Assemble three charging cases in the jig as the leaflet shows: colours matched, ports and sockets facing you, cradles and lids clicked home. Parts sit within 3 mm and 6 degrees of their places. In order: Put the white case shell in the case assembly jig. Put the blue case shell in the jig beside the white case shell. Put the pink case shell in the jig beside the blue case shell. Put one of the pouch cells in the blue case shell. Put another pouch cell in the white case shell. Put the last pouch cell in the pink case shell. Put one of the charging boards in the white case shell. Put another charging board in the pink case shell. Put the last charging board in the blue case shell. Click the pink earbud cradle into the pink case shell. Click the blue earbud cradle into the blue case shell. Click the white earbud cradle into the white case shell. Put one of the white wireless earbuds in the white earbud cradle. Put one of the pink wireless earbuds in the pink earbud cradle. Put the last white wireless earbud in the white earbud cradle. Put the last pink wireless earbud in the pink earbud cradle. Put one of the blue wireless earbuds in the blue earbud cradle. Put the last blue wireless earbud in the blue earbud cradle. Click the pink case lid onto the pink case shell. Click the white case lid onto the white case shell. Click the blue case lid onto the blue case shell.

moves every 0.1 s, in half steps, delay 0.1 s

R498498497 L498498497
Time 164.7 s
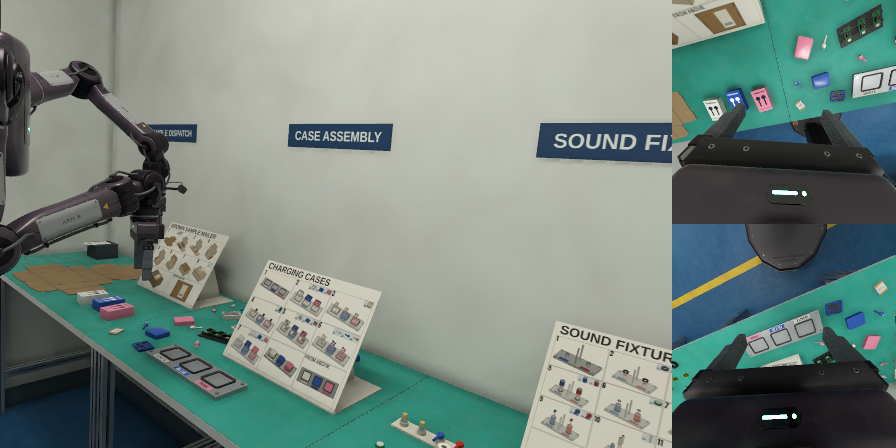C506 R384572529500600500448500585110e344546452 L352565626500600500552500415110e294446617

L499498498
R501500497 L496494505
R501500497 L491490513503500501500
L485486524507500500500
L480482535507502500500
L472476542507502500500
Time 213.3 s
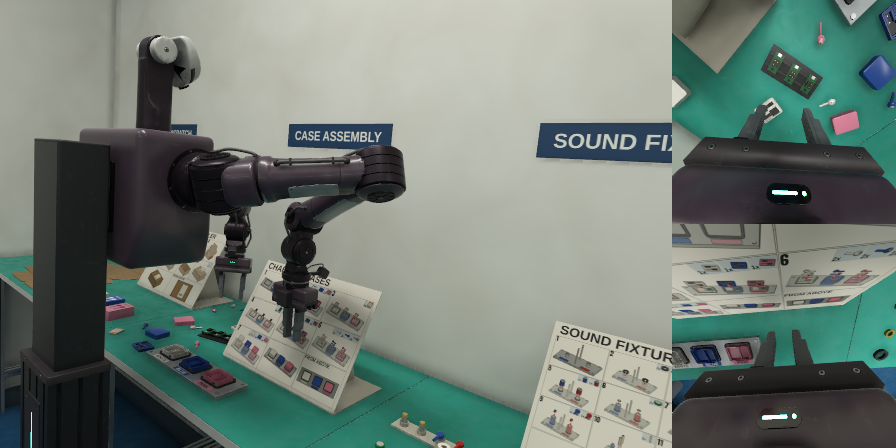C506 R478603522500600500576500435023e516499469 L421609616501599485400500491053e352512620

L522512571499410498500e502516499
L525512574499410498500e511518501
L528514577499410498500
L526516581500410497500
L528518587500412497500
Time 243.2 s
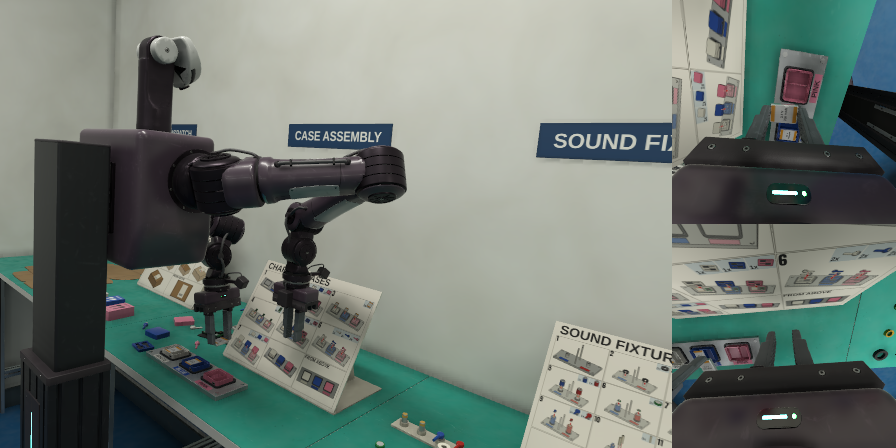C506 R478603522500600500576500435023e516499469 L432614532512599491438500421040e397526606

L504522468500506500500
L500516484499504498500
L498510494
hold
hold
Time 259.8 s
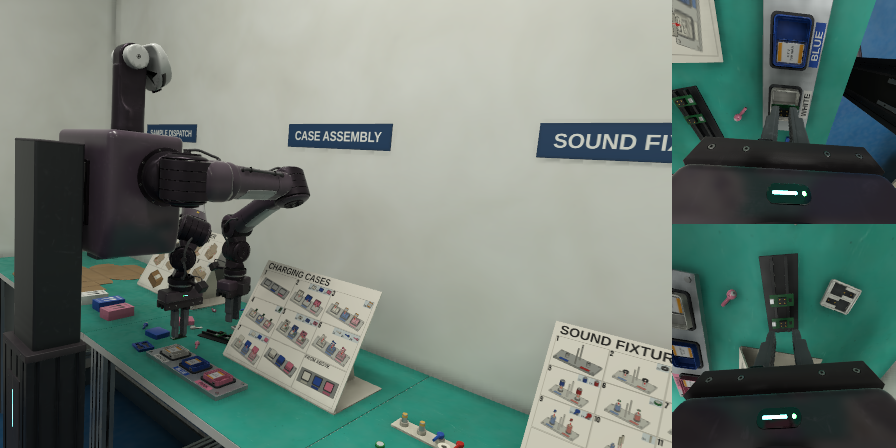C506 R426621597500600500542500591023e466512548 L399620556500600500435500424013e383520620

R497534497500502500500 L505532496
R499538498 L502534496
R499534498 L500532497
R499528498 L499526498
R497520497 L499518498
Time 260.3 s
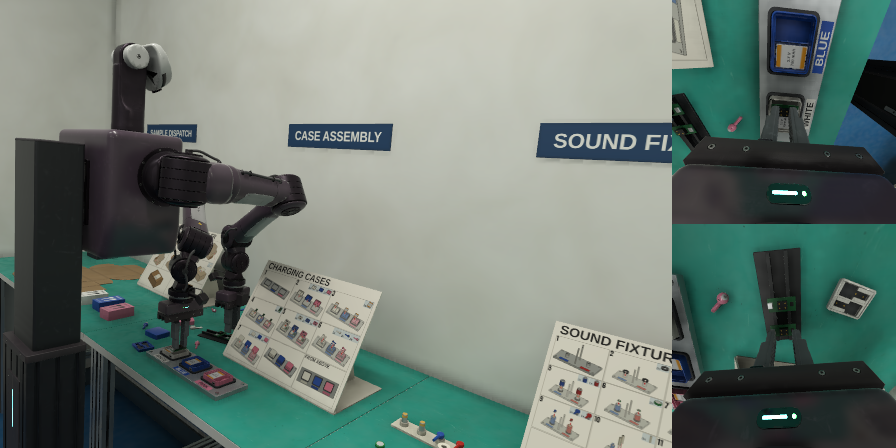C506 R426629596500600500543500590023e465518549 L400629555500600500435500424013e383526619

R499512498 L500512497
hold
L499500498500498500500
R500498497501502502488 L499498498500498500505
hold
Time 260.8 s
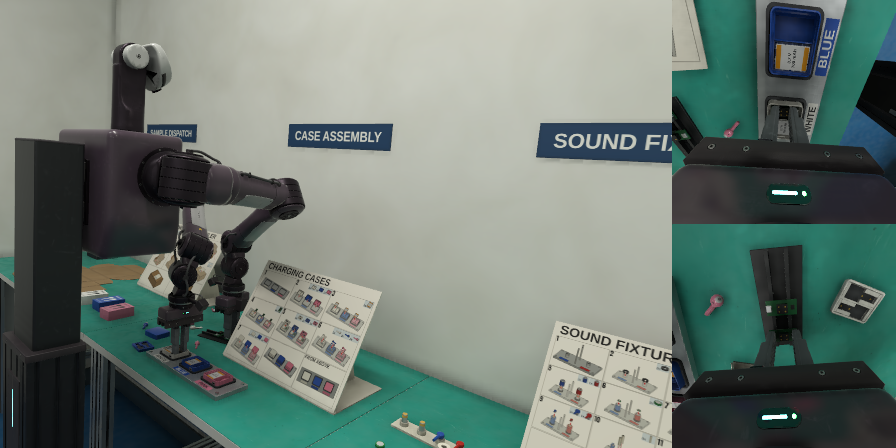C506 R426633596500600500543500590023e464520550 L400632555500600500435500424013e383528618

R499500498500500500500
hold
hold
hold
hold
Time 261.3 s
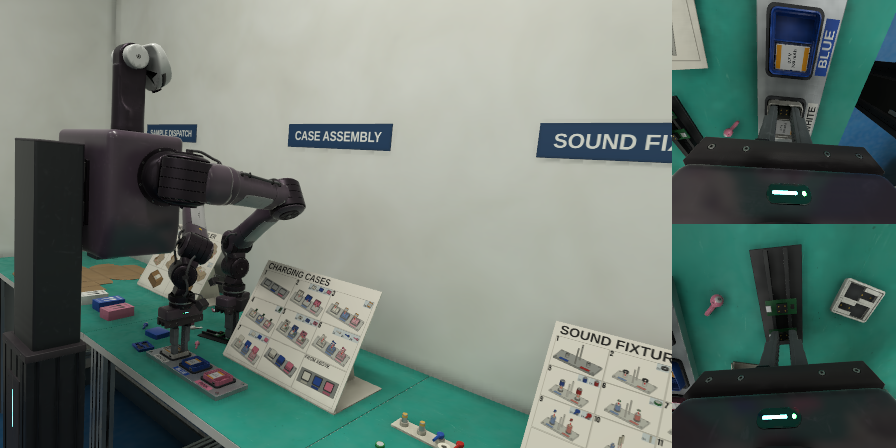C506 R426633596500600500544500590013e464520549 L400631555500600500435500424018e383528618

hold
R499488498
R499474498
R497452500
R494430500
R489408496
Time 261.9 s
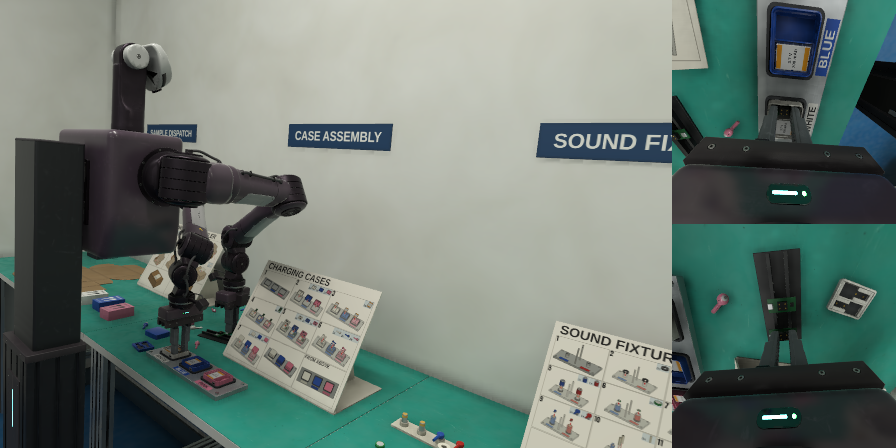C506 R426627596500600500544500590013e465517549 L400632555500600500435500424018e383528618

R487394488500502500500
R496402471500506500500
R512420450499508498500
R535444427499508498500
R553466409498510501500
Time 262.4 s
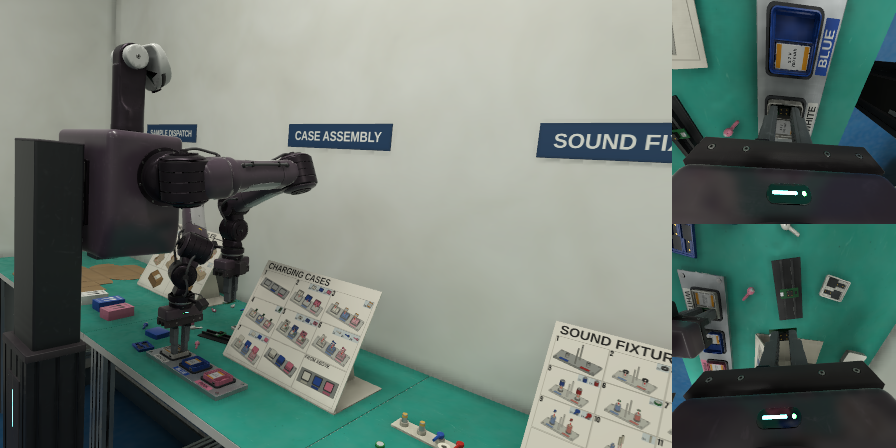C506 R425602590500600501547499588013e472502542 L400632555500600500435500424018e383528618

R565484398498512501500 L500490497
R568496395500514500500 L500476500500500500505
R564504394500514500500 L500456506
R563510392497514500500e541502379 L503442516500498500500
R558516391499512498500e528506374 L513446539500494500500
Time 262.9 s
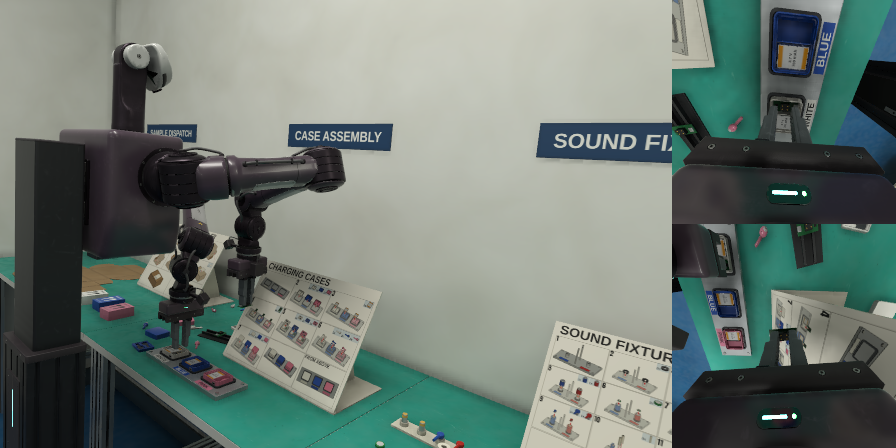C506 R443598563500600501557499582013e489499514 L400626556500600500435500424023e382525620

R548522391500510500500e517516368 L523460565500490500500
R525528398500510500500 L532478591500484500500
R500532409499508498500 L538490607500480500500e441470539
R464538428 L539492615500480500500e444470533
R434544446e504546505 L539490612500480500500e454478527
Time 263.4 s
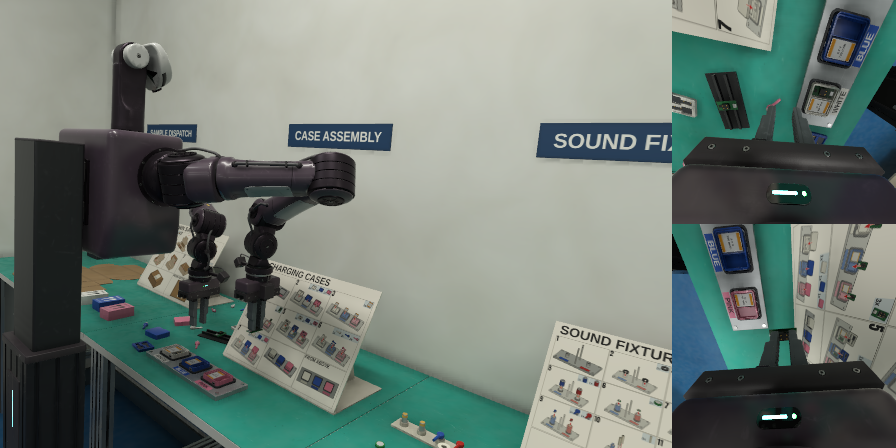C506 R453605534500600501565499576013e493504481 L408617576500600500445500417023e370514630

R424546468 L534494600500484500500e466486516
R427544484e506552564 L527502580500488500500e482492510
R447536494e501550547 L518514551502492499500
R466530498 L507524523502494499500
R483522496 L501522507
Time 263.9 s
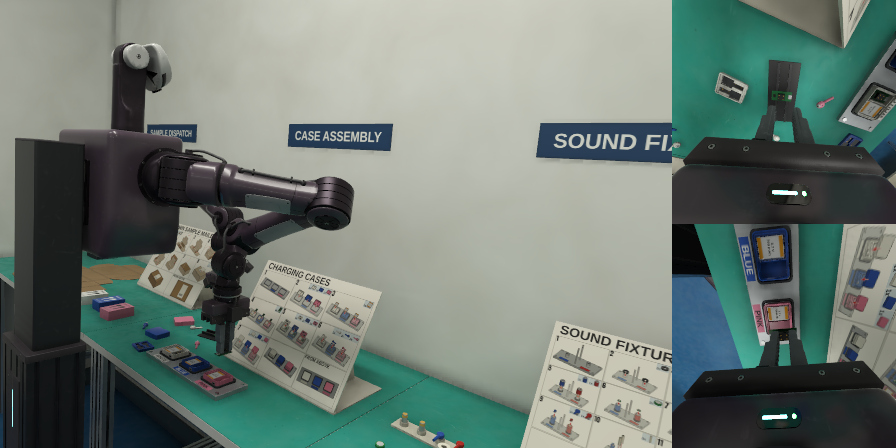C506 R436617526500600500565500576013e493518491 L417617600500600500457500410023e362511634

R493512498 L500512500
hold
L497500500
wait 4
R497500500 L497498500
L496498501
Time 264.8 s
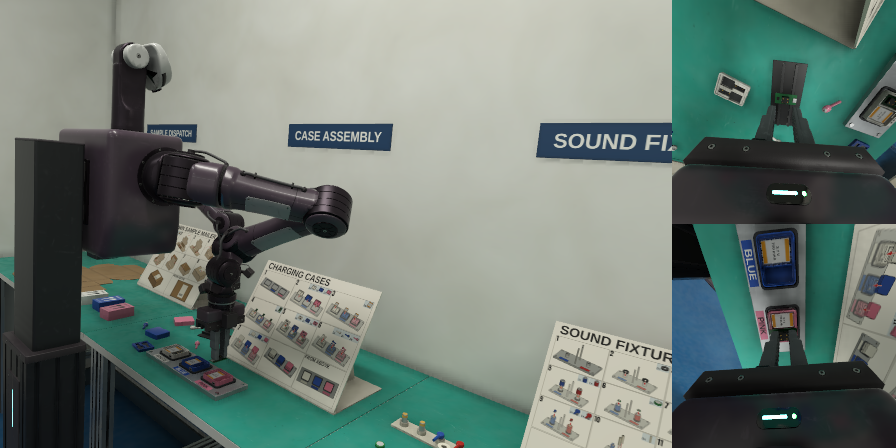C506 R434620526500600500565500576013e493521493 L417620601500600500458500409023e362513634

hold
hold
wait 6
R506510492 L497512497500502500500
R514524485500502500500e499514456 L499526496
R517532483e495522446 L499534496500502500500
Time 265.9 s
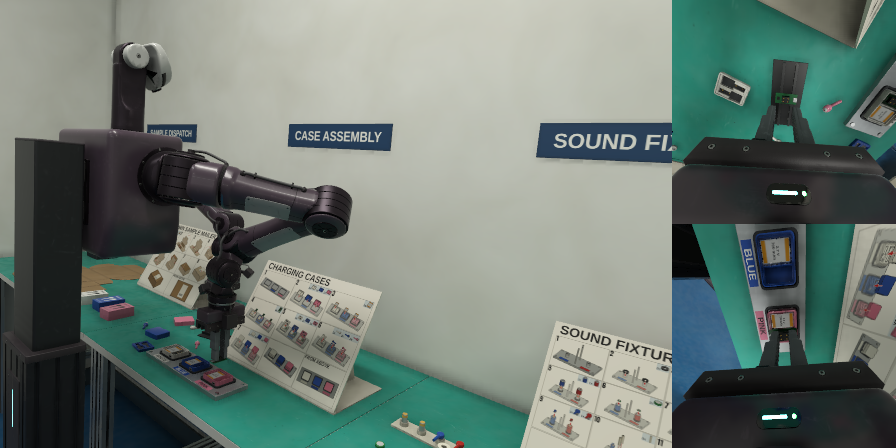C506 R434621525500600500565500576013e493521492 L417622602500600500458500409023e362513634

R514534485e494518460 L499538496500502500500
R508532491 L497534497
R502526496 L497528500
R497518500 L497520500
R496510501 L497512500
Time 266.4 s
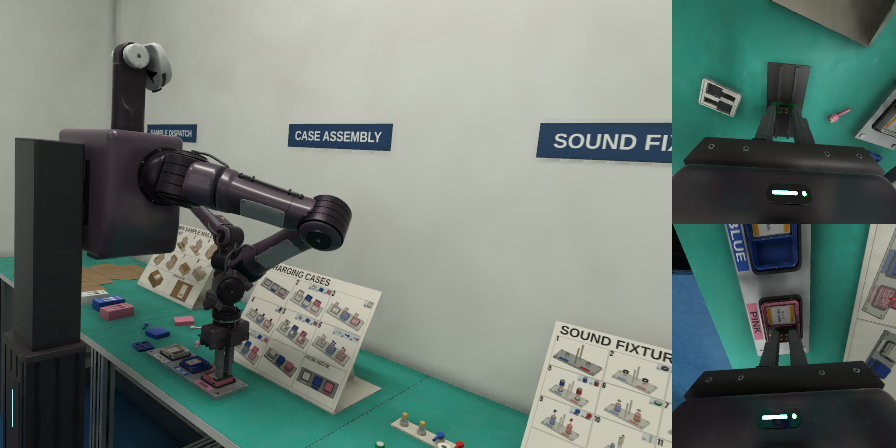C506 R438630522500600500566500575013e492526483 L417631601500600500457500410023e365519632

R497504500 L499506498
hold
hold
R498500501500500500505 L497500500500500500488
hold
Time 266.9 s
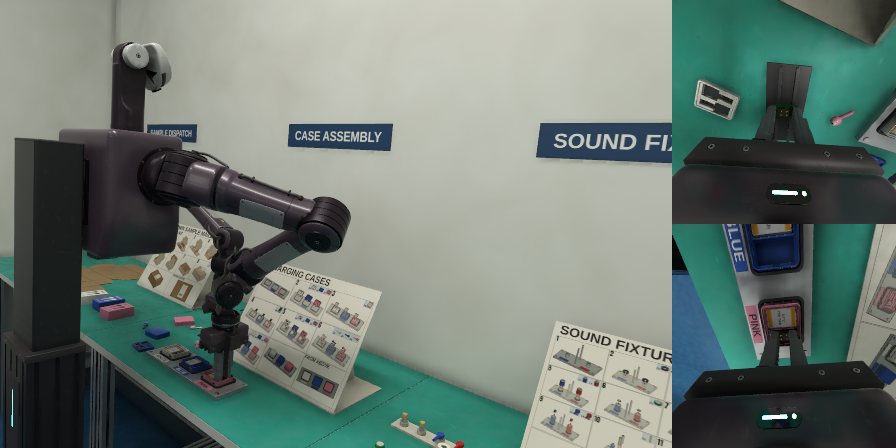C506 R437632522500600500566500575013e492527483 L417633601500600500456500410023e365520632

R497498500
hold
R499498498
hold
hold
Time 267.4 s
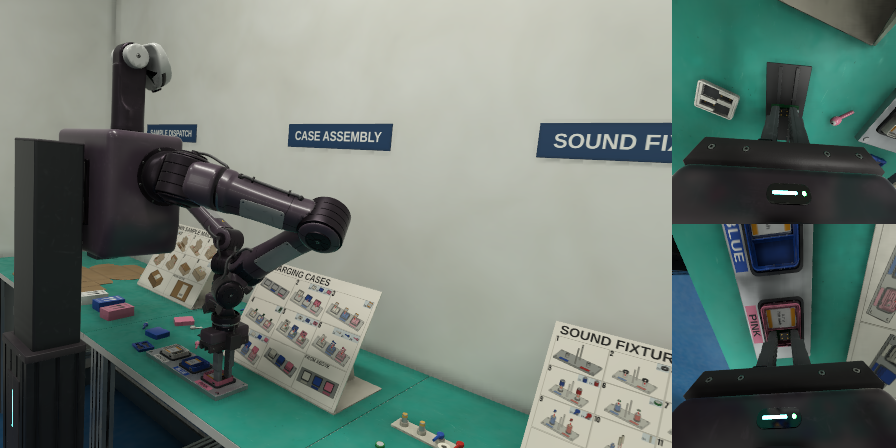C506 R437632522500600500566500575018e492527483 L417633601500600500456500410013e365520632

hold
R497488500 L498490501
R499478498500500500540 L499476498
R510468494500502500540 L499456493
R527460485500508500540 L497442484500502500500
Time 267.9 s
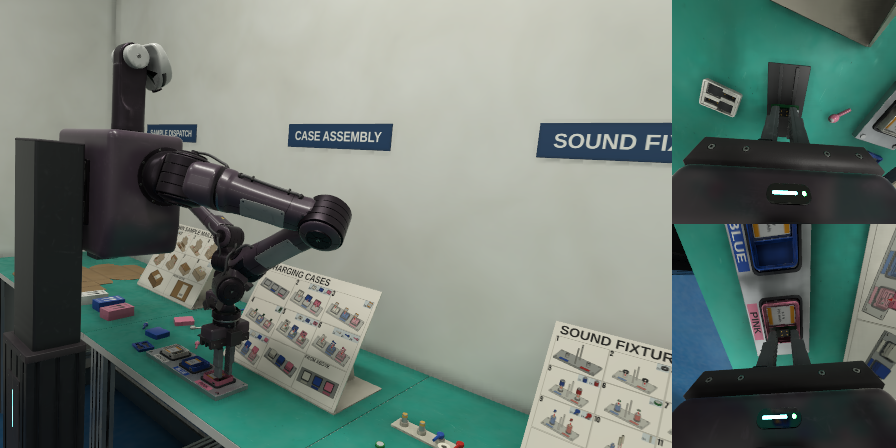C506 R438628522500600500566500575018e492526482 L417629601500600500456500410013e364519632

R553462472500520500540 L499440459499506498500e507470499
R576468463500532500540 L499452432500508500500e529476488
R594474455500544500527 L501470404500510500500
R605478450500554500500 L502486387500514500500
R608482451499562498500 L499494381500516500500
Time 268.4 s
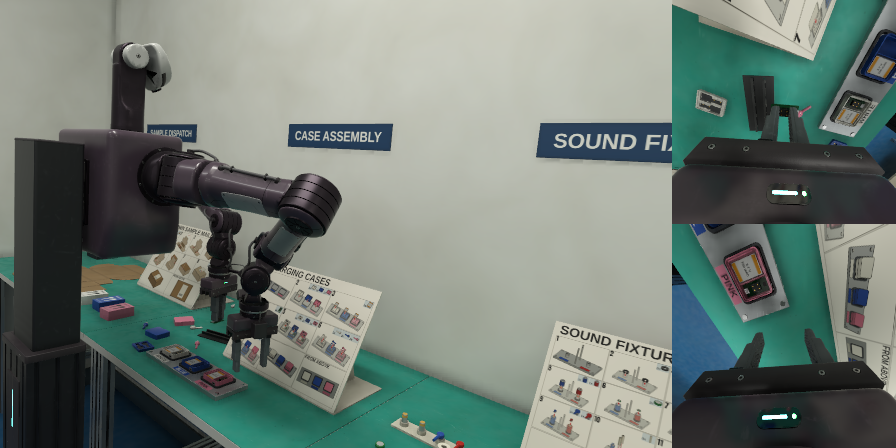C506 R458619513499600500585500553059e485516455 L417617583500600500450500413013e369513630

R608484453499566498500 L498494379500516500500
R609486455499570498500 L499492381500516500500e577514433
R609486455499576498500 L498490385500516500500e573506428
R611488456500580500500 L497494399500512500500
R611490456500582500500 L498504419499508498500
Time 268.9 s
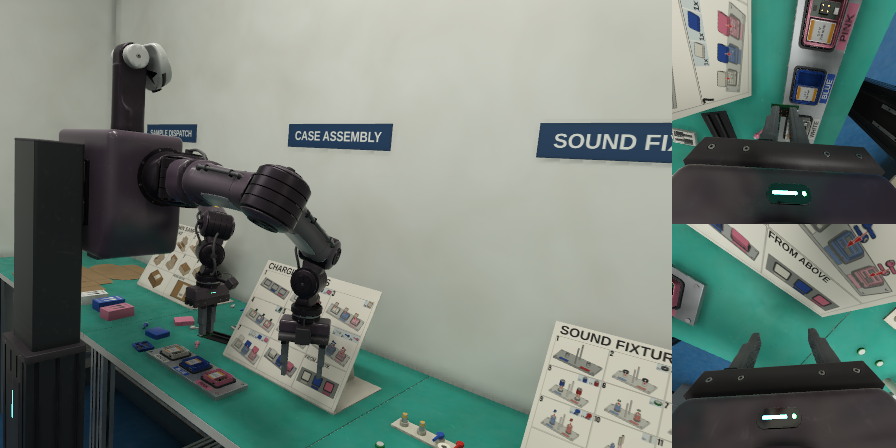C506 R489616500499600500599501486068e472512437 L418615550500600500437500422013e390517614

R610490459499584498500 L499516448499506498500
R610490465499586498500 L498524473
R610490468499586498500 L498520491
R613492471499586498500 L497512497
R614492475499588498500 L497504500
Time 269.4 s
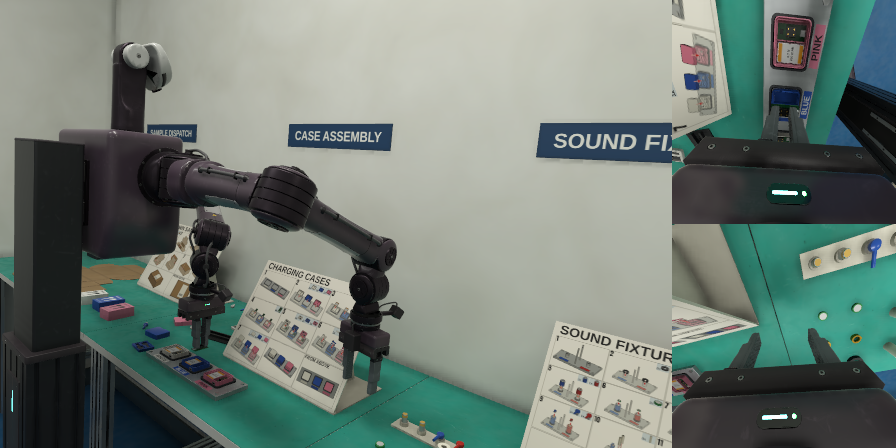C506 R521613489499600500557501418068e474512440 L418620540500600500435500424013e396522604

R615492482499586498500
R612494500499582498500e556498589
R603494521497578497500
R583490547497572497500
R551498567499566498500
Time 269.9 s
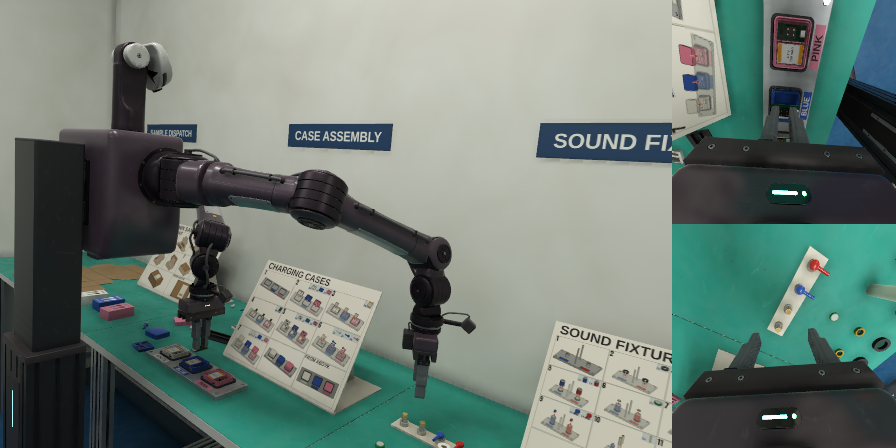C506 R552612490499600500480500402068e488513461 L418620540500600500435500424013e396522604

R521500594499566498500
R494500609499570498500
R472502614499568498500
R458502613499564498500
R450502610499560498500
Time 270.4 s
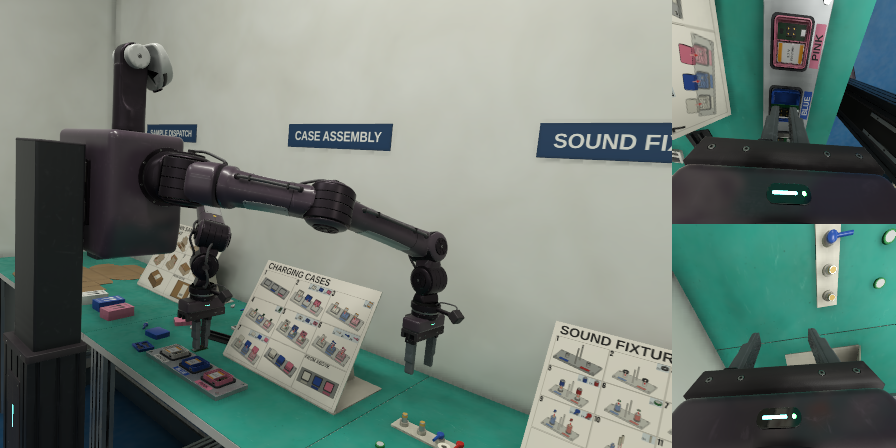C506 R554613519500600500425500434068e493517483 L418620540500600500435500424013e396522604

R443502608500554500500
R439504606500542500500e497508548
R438502605502530499500
R434500603500516500500
R429504602
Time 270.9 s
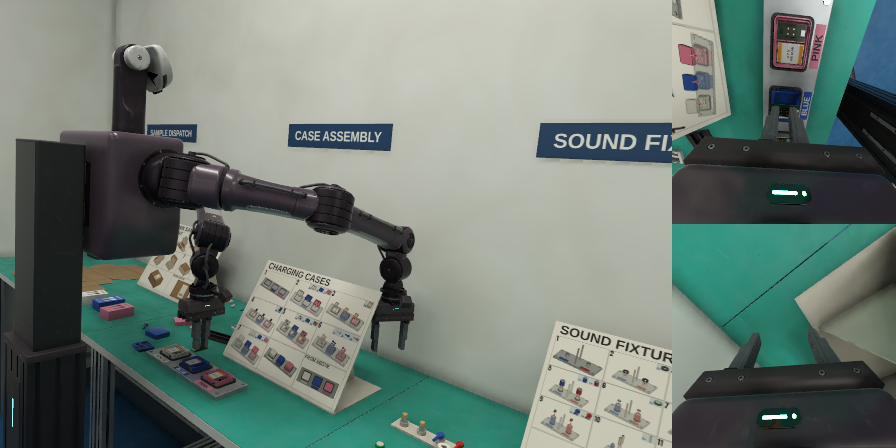C506 R538614549500600500405500469068e493520494 L418620540500600500435500424013e396523604

R429506602
R430504599
R428506597
R427508596
R426510594
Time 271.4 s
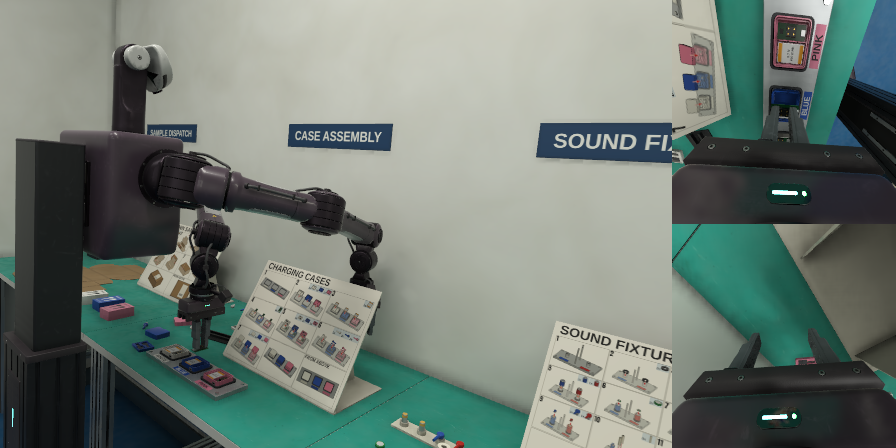C506 R519616577500600499405500470068e490523512 L418620540500600500435500424013e397523604

R429512592
R437514579502500499500e453508581
R446516563
R463516543
R474516525
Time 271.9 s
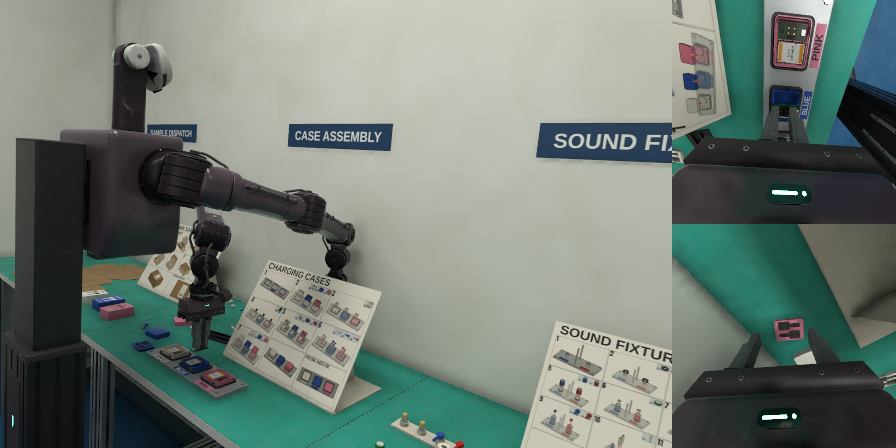C506 R502621599500600500405500470068e479526533 L418620540500600500435500424013e397522604

R486512512
R493508504
hold
hold
hold
hold
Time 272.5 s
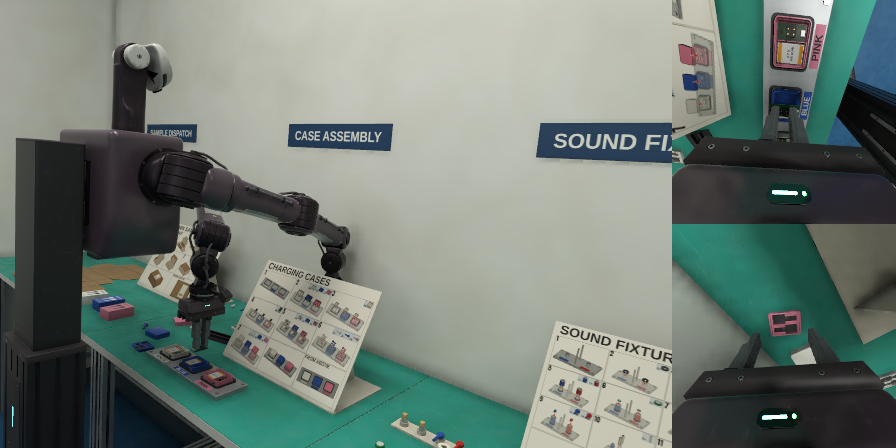C506 R500624602500600500405500470068e474529538 L418620540500600500435500424013e397522603

hold
R496496495
R495496494
hold
hold
hold
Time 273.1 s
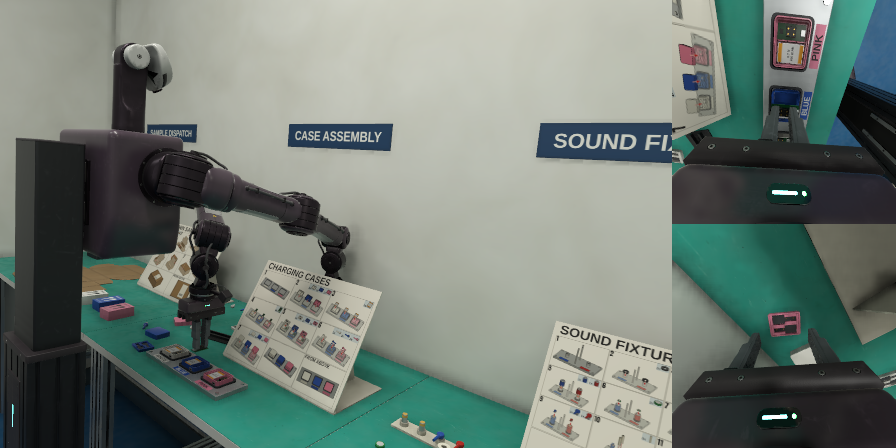C506 R500624602500600500405500470068e475528537 L418620540500600500435500424013e397522603

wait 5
R496510498 L499512498500502500500
R494524500 L500524497
R493532498500498500500 L499530496500502500500
R495536497 L497534497
R495532497 L499530498
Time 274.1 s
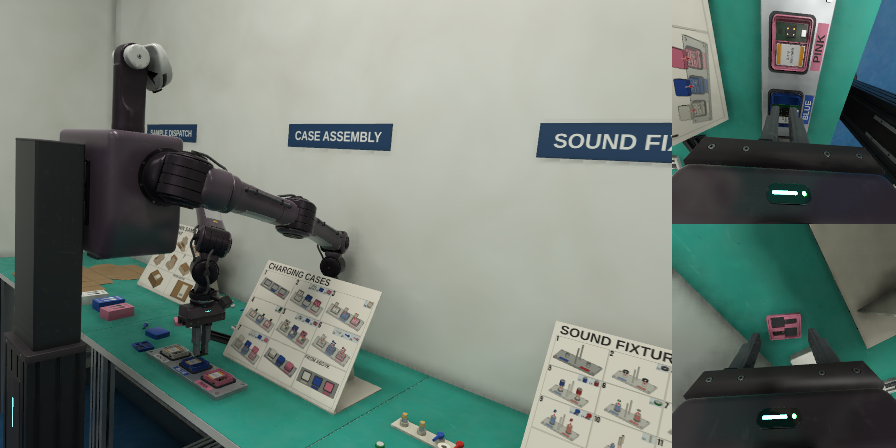C506 R500629602500600500405500469068e472531539 L418625539500600500434500425013e397525602

R495526497 L499526498e494522500
R496516498 L499518498e491526502
R496510495 L496510498e491522502
L497504500e494512502
hold
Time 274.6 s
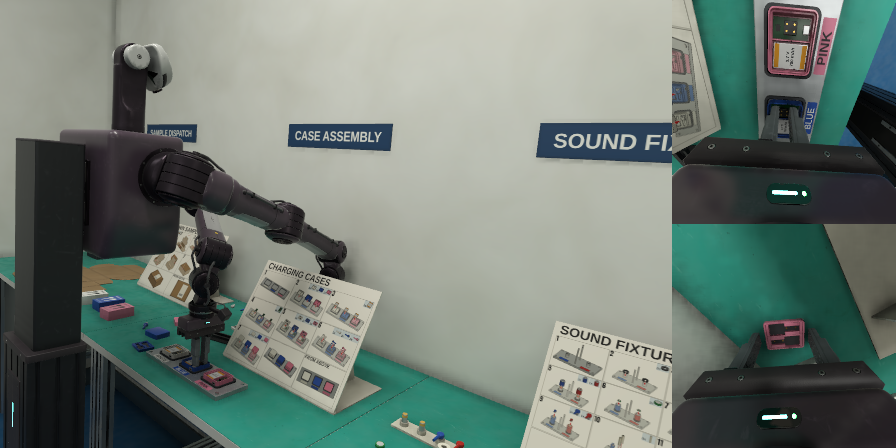C506 R500636602500600500405500469068e465536544 L418631539500600500434500425013e396531601

hold
R495496497500500500481 L497498500500500500505
hold
hold
hold
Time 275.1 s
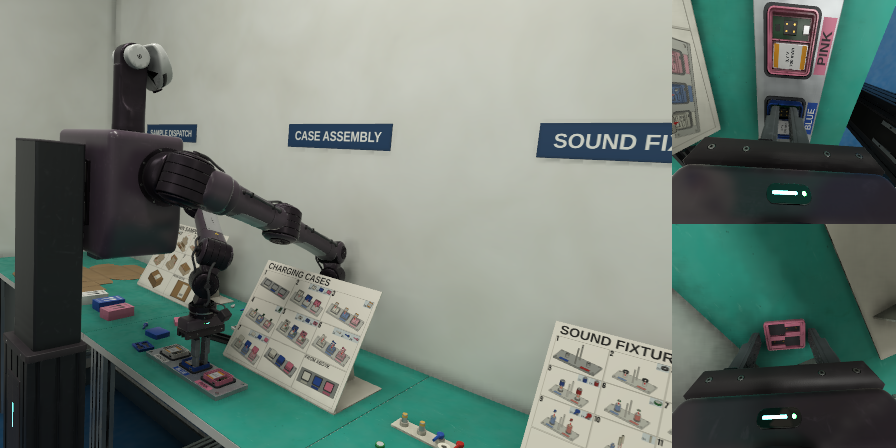C506 R500636602500600500405500469062e463536545 L418632539500600500434500425013e396532601

hold
hold
R495496494500500500492
hold
hold
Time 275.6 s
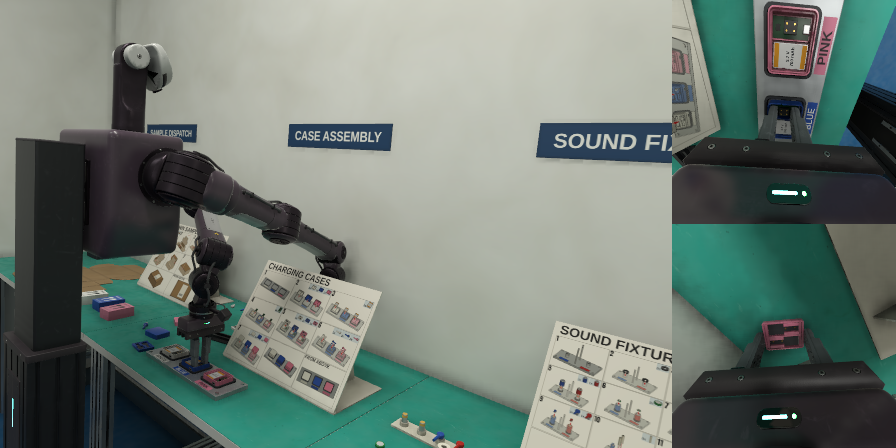C506 R500636602500600500405500469056e463536546 L418632539500600500434500425018e396532601

hold
hold
R493486492 L497490500
R492472494 L497478500500500500538
R485454498502496499500 L494460502
R469442504500488500500 L484446509500502500500
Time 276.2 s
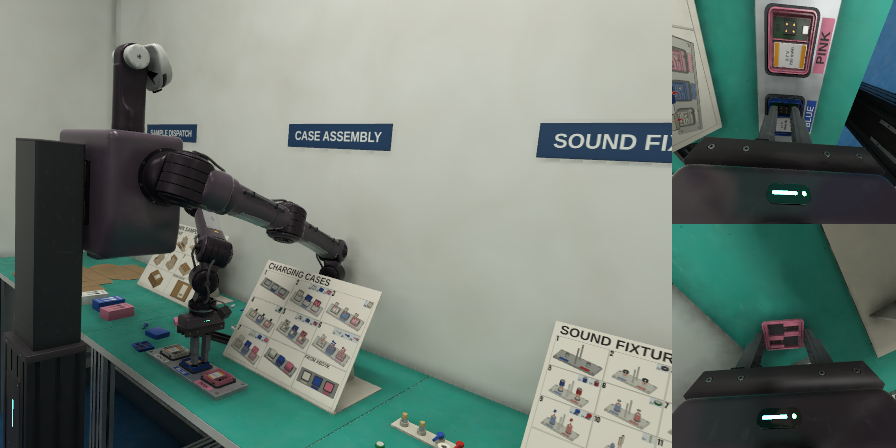C506 R500633602500600500405500469056e468534542 L418629539500600500434500425018e396531602

R441442514500472500500 L463450522e486462536
R408452525500456500500 L441462536500502500500e480452544
R389466531500442500500 L420480551500504500500e467458553
R380476533500432500500 L407494560500506500500
R376486529498422501500 L399500564500506500500
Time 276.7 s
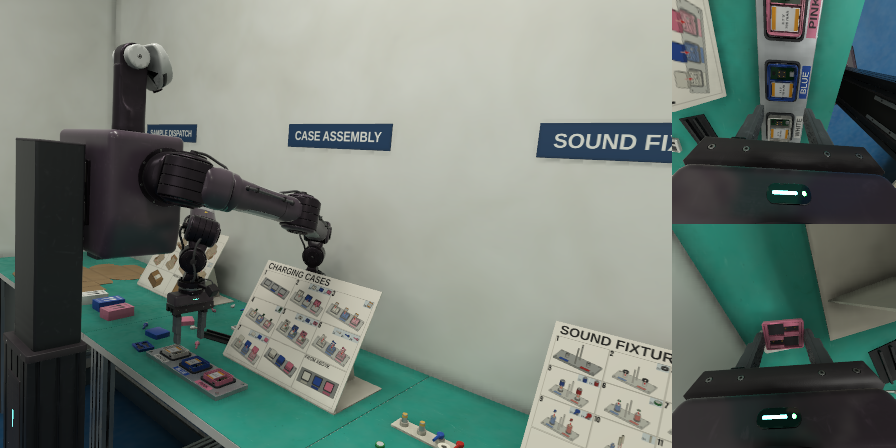C506 R482620607500600501420501440056e475527538 L406618547500600500432500427056e391520612

R376488526498416501500 L396500564500506500500
R377488520500414500500 L399498561501506502500e410496570
R377488512500412500500 L405496559501506502500e402490564
R378484497500412500500e467478532 L419502550e399494554
R382478481501414502500e476474524 L436510540500504500500e389514544
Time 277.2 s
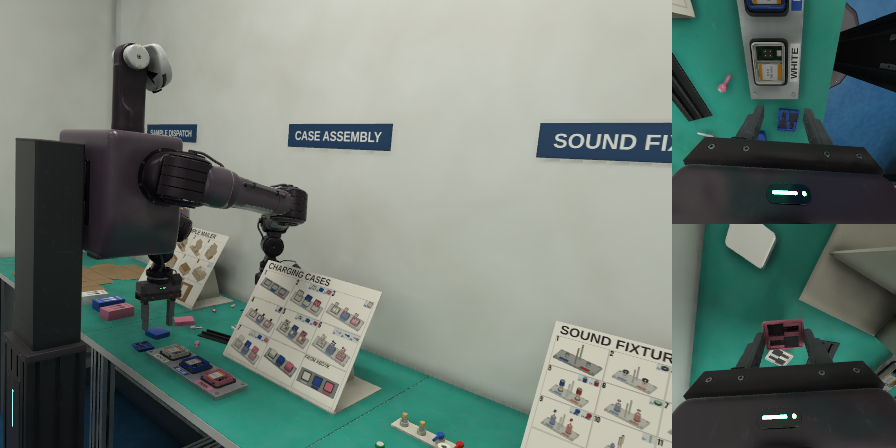C506 R447617614500600500489500401056e466524547 L379618565500600500428500431056e368518630

R395472456501420502500e492460512 L457520524e403532526
R415468431500428500500e504436505 L478526511e434536510
R444470403500434500500e522438486 L494520502e462530502
R470474383498442501500e540458467 L502510499e477520498
R490480376498460501500 L503504497e489508499
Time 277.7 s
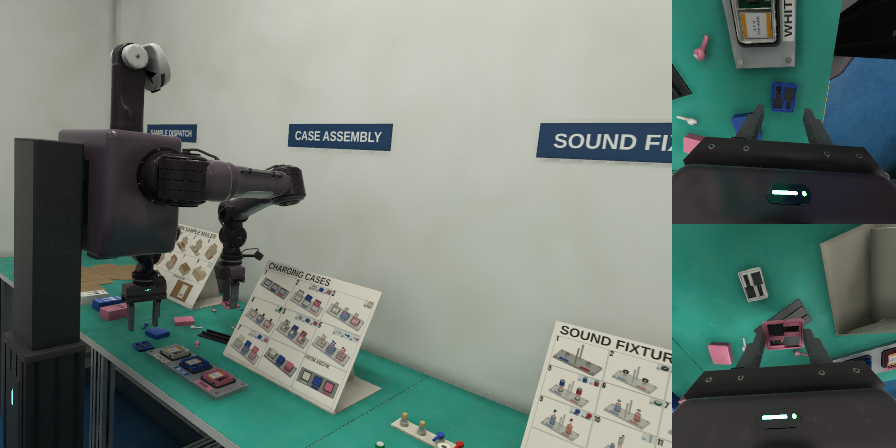C506 R421610600501600501560500420056e466511549 L368623571500600499426500432056e347525637

R504488374498478501500 Le494502500
R513494375
R518500375
R524504375
R528510377500500500500
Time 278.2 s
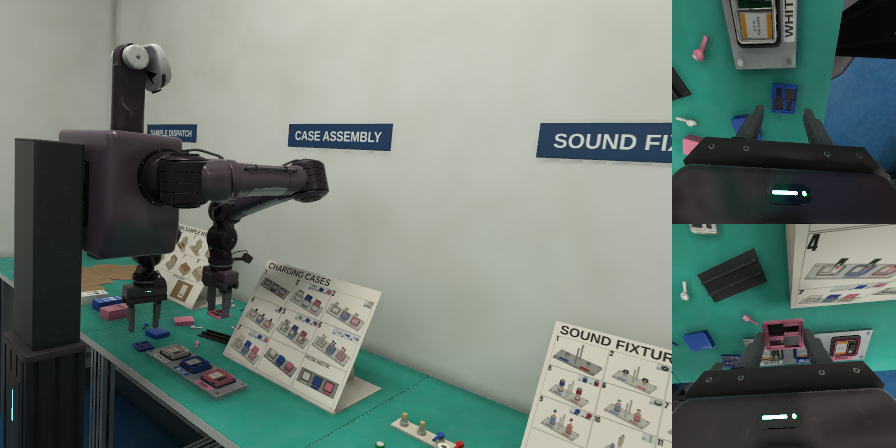C506 R422607565500600500576500435056e480507533 L368624571500600500427500432056e345527637

R531514380
R529518384
R527522400
R521524418e521530402
R515524441e515538410
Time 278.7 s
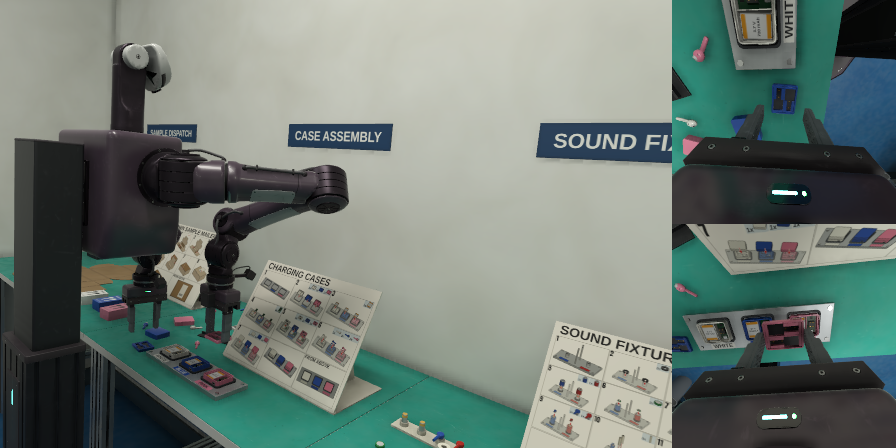C506 R430612533500600501576501435056e492511508 L369624571500600500427500432056e345527637

R511524464e505536432
R505518482e500524463
R500510494
hold
hold
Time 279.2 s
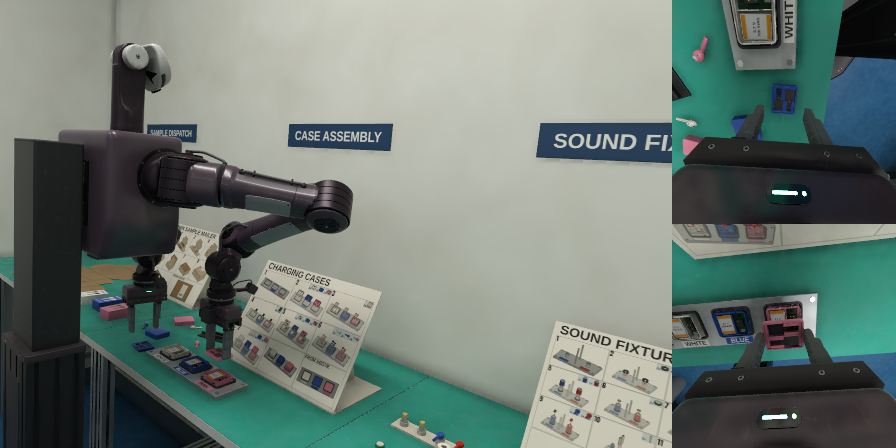C506 R433617524500600500576500435056e493518492 L369624571500600500427500432056e345527637

hold
hold
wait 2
R500502500
hold
hold
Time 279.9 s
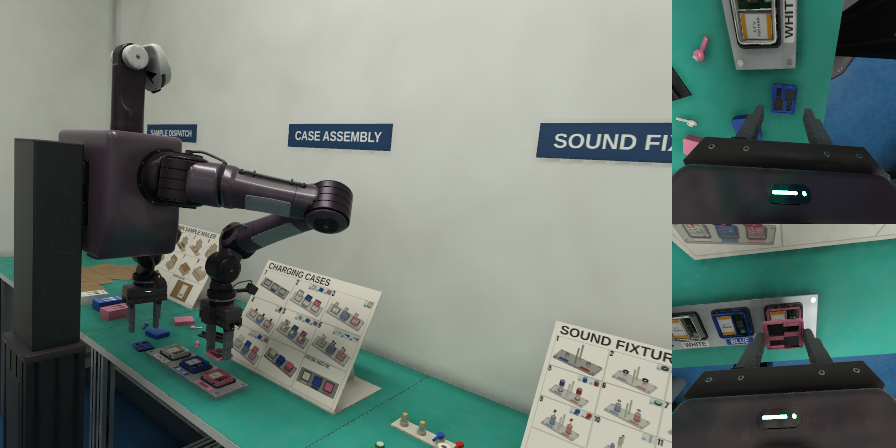C506 R433618524500600500576500435056e493519492 L369624571500600500427500432056e346527637

hold
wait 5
R498512501e498514494 L499512498e487516498
R500524500e495530486 L499526498e473532494
R499532498 L497534500e475532493
R499536498500500500500 L497538500
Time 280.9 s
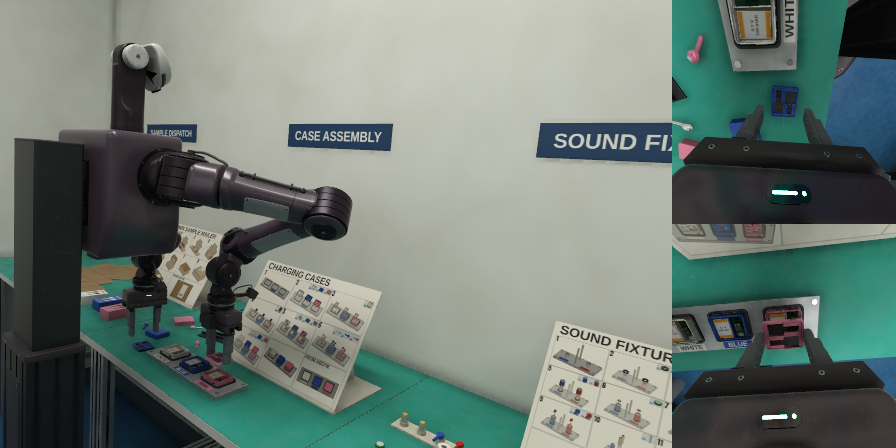C506 R434621524500600500576500434056e493522491 L369628571500600500427500432056e343530636

R500534500 L497534500
R499528498 L499528498
R499520498 L499520498
R499512498 L499512498500498500481
R497512500 L499506498
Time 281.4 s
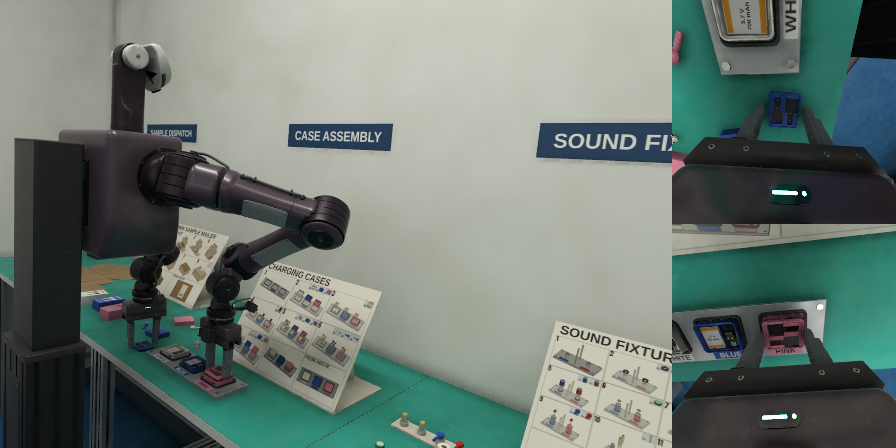C506 R434630524500600500576500435056e492527490 L368636571500600500427500432056e340535635

R497518500
R499524498
R499530498
hold
R499526498
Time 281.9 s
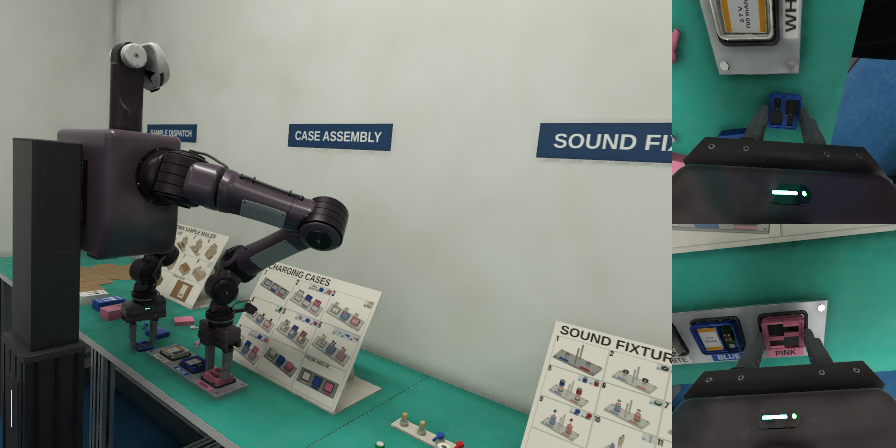C506 R434631524501600500576499435056e492528491 L368636571500600500427500432044e341536635

R499510498 L500498500500500500492
R499492498
R499478498
R497470500
R496480498
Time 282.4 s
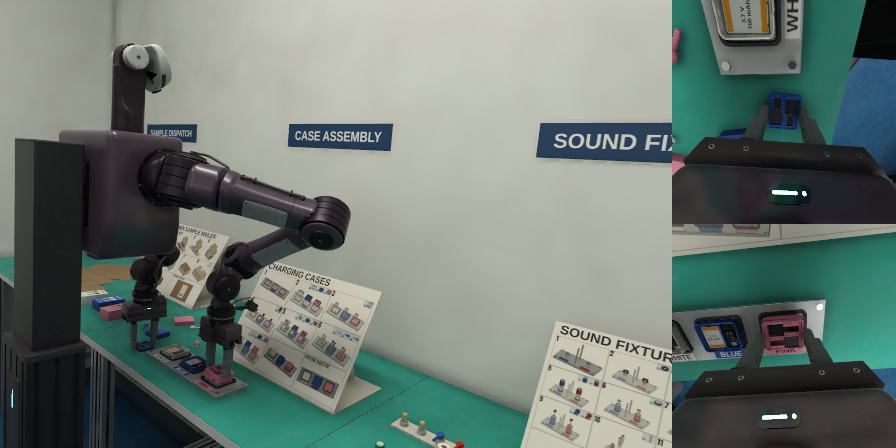C506 R434628525500600500576500435056e492527490 L369636571500600500427500432044e340536635

hold
L499500498
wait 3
L499500498
hold
hold
R499508498
R499516498
